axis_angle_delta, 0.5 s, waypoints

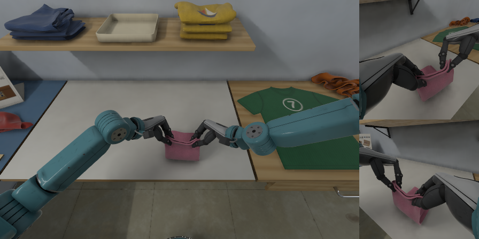R 448 -52 111, -11 64 -76, 98 17 1, 0, tips 14 35 125, 21 49 125, 2 47 125. L 457 34 112, -15 -51 -85, -97 25 3, 0, tips 15 -34 125, 22 -48 125, 2 -49 125. Base. Head 0 50. Camera 130 0 606, 65 0 -76, 0 -100 0

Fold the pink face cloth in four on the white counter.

right position: 1.5 -0.2 -0.4; rotation: 0.03 1.00 0.09 5.0; thumb: 0.4 3.0 -1.3; index: -0.2 -2.0 -1.0; middle: 0.3 -0.9 -0.5
left position: 1.6 -0.1 -0.5; rotation: 0.08 1.00 -0.01 4.9; thumb: 0.3 -3.1 -1.3; index: -0.4 1.8 -0.9; middle: 0.3 1.0 -0.5
base: 0.0 0.0 0.0
head: 0.0 -0.1
